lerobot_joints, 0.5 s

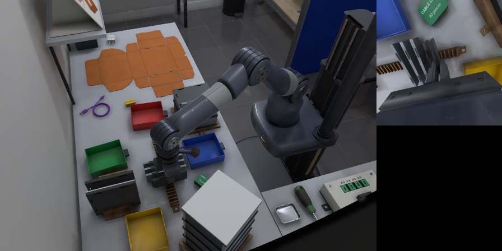R joints -25 55 43 1 82 20, 614 258 78, -1 1 -100, -9 100 1, 7. Torso joints 390. Base. Camera 686 800 969, -16 -64 -76, -97 25 -1
{"j1.pos": -24.7, "j2.pos": 55.0, "j3.pos": 43.0, "j4.pos": 0.9, "j5.pos": 82.0, "j6.pos": 19.6, "grip.pos": 6, "t1.pos": 389.9, "forward.pos": 0.0, "left.pos": 0.0, "turn_left.pos": 0.0}

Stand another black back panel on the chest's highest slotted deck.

{"j1.pos": -19.7, "j2.pos": 43.7, "j3.pos": 47.1, "j4.pos": 3.3, "j5.pos": 91.0, "j6.pos": -12.2, "grip.pos": 0, "t1.pos": 389.9, "forward.pos": 0.0, "left.pos": 0.0, "turn_left.pos": 0.0}
